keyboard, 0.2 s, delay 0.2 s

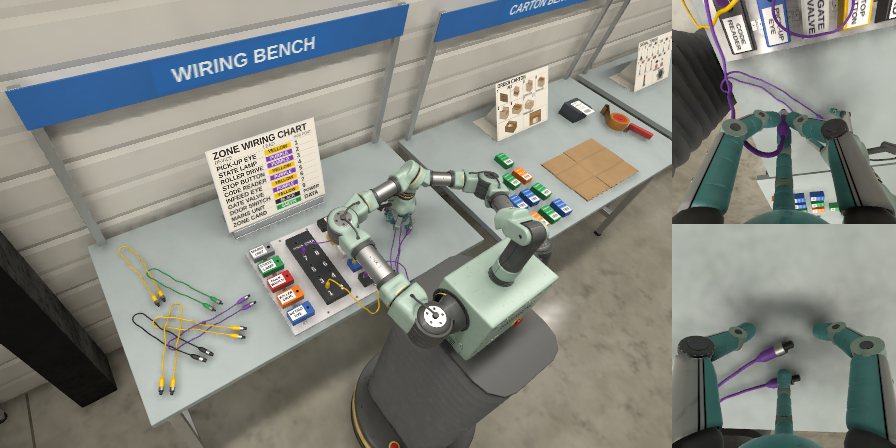R 379 1315 1122, 0 100 0, 99 0 14, 73, tips 0 -44 146, 39 23 146, -39 22 147. L 315 1141 954, -1 100 0, -79 -1 61, 9, tips 0 11 146, 11 -7 146, -12 -6 147. Base. Camera 1332, 7 77 63, 100 -9 0

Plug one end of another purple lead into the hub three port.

R> x37 thumb 0 4 -1 index -7 -4 -1 middle 7 -4 -1 L> x9
